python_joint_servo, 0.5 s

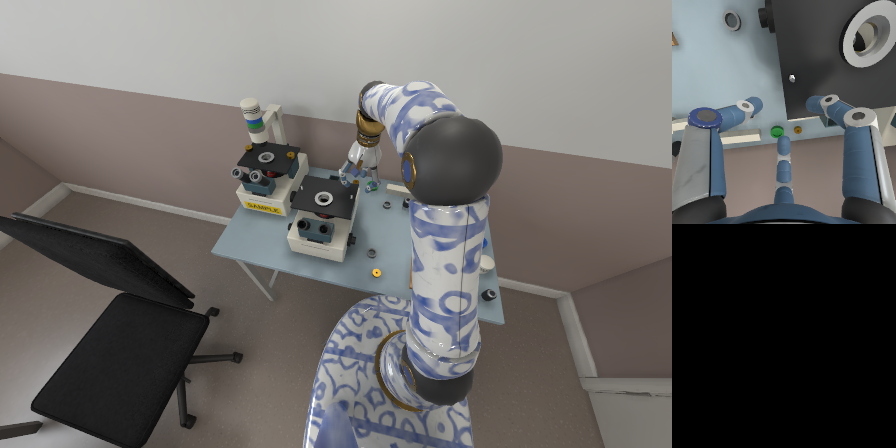R joints -29 26 -11 87 8 67 -34, 519 186 211, -1 5 -100, 65 76 3, 58, tips 0 -36 147, 32 18 147, -33 19 147. Torso joints 463. Base. Camera 10 164 716, 55 11 -83, 19 -98 0
arm.servo_j([-0.500, 0.454, -0.194, 1.512, 0.144, 1.176, -0.596])
arm.gripper.move(0.058)
arm.move_thumb(0.000, -0.036, 0.147)
arm.move_index(0.032, 0.018, 0.147)
arm.move_middle(-0.033, 0.019, 0.147)
torso.move(0.463)
base.move(0.000, 0.000, 0.000)

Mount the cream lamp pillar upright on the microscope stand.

arm.servo_j([-0.222, 0.578, -0.165, 1.403, 0.187, 1.158, -1.089])
arm.gripper.move(0.054)
arm.move_index(0.029, 0.017, 0.147)
arm.move_middle(-0.030, 0.018, 0.147)
